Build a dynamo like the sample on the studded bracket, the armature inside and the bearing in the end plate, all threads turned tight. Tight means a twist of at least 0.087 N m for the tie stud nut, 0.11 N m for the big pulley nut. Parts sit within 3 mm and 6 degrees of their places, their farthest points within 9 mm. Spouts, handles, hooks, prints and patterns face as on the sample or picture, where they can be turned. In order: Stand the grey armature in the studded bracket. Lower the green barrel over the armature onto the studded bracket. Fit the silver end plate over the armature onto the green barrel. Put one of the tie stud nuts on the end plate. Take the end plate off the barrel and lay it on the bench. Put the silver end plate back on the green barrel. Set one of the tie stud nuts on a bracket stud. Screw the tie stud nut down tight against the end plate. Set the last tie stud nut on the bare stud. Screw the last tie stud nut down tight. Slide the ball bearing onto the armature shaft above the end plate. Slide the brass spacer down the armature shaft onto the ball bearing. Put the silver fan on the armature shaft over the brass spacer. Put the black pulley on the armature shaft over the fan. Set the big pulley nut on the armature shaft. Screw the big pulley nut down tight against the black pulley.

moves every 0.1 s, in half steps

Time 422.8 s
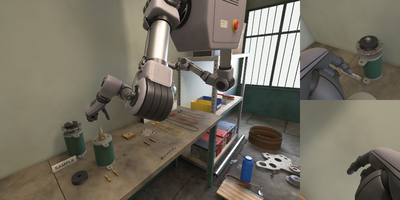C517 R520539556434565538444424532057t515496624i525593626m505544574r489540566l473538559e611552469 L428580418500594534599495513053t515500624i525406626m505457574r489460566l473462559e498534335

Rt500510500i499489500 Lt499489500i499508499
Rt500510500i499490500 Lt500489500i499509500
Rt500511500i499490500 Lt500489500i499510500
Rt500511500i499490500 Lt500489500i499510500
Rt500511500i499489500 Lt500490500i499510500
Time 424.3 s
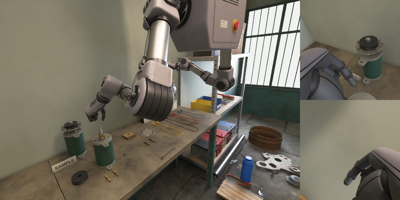C517 R520539556434565538444424532017t515524624i522569626m505544574r489540566l473538560e611552469 L428580418500594534599495513012t515473624i522435625m505456574r489460565l473462559e498534335

Li500497501
Lt500504501m500500501r500500501l500500501
hold
hold
B497501500
B489504499
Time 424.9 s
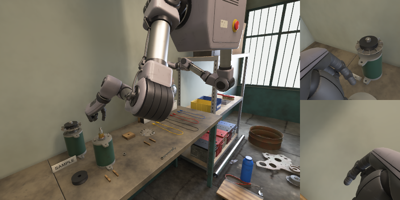C517 R520539556434565538444424532017t515524624i522569626m505544574r489540566l473538560e611552468 L428580418500594534599495513018t515477624i522431626m505456574r489460566l473462560e498534335

B476509499
B462514498
B451518498
B444520497
B439522497
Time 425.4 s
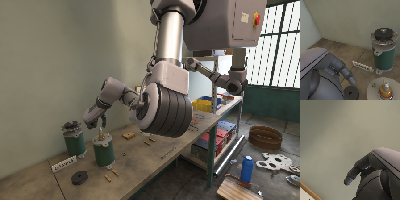C517 R529539533434565539444424533017t515524624i522569626m505544574r489540566l473538560e618552448 L436580396500594534599495512018t515477624i522431626m505456574r489460566l473462560e503534315

B439523497
B443522497
B449519497
B459515498
B470511499
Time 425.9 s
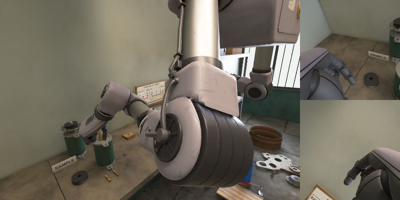C517 R539539506435565539444424533017t515524624i522569626m505544574r489540566l473538560e627552419 L444580369501594534599495511018t515477624i522431626m505456574r489460566l473462560e511534287

B483506500
hold
hold
hold
hold
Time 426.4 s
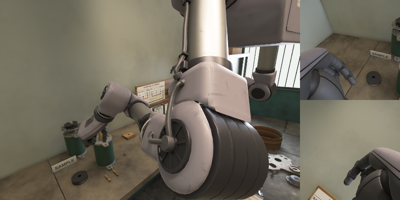C517 R539539504435565539444424533017t515524624i522569626m505544574r489540566l473538560e628552415 L445580367501594534599495511018t515477624i522431626m505456574r489460566l473462560e513534283

hold
hold
hold
R500506500 L500506500
R500514500e500514500 L500514500e500514500
R500524500e500528500 L500524500e497526499
